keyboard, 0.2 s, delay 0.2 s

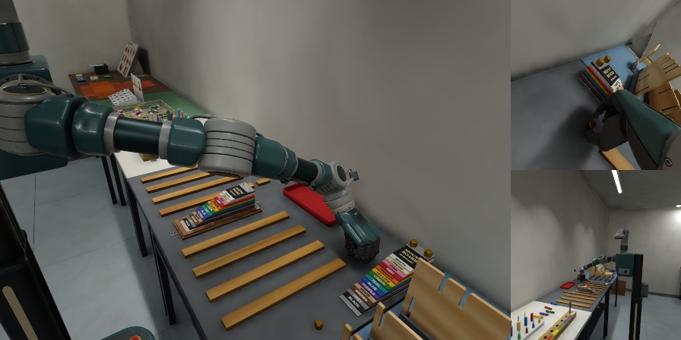R 270 580 610, 1 100 -1, 72 -2 -69, 14, tips 15 26 124, 15 67 125, 6 43 74, -10 40 66, -21 39 60. Base. Camera 598, 0 47 88, 100 0 0

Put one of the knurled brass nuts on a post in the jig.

> x8 thumb 0 2 0 index 0 -3 0
